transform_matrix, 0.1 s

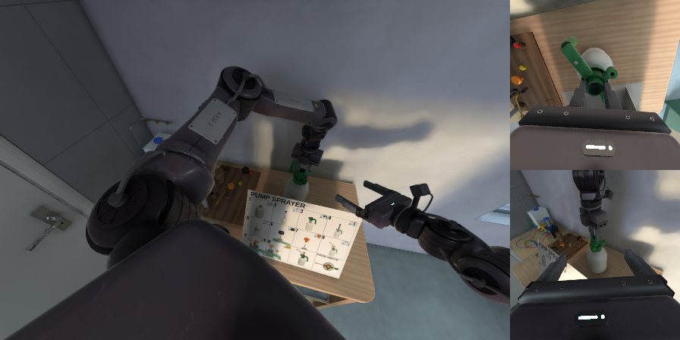R 538 79 369, 25 89 -37, 96 -27 0, 110. L 596 293 247, 1 0 -100, 34 -94 0, 32. Base. Head 48 48. Camera 108 58 808, 44 50 -75, 75 -67 0
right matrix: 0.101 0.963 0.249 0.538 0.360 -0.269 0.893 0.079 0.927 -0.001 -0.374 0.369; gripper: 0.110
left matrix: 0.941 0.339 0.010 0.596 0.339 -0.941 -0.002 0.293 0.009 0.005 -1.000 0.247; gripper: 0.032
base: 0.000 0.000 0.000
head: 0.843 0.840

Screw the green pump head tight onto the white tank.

right matrix: 0.102 0.963 0.248 0.539 0.361 -0.269 0.893 0.079 0.927 -0.001 -0.375 0.369
left matrix: 0.987 -0.160 0.007 0.595 -0.160 -0.987 -0.006 0.295 0.008 0.005 -1.000 0.240; gripper: 0.025
head: 0.840 0.839
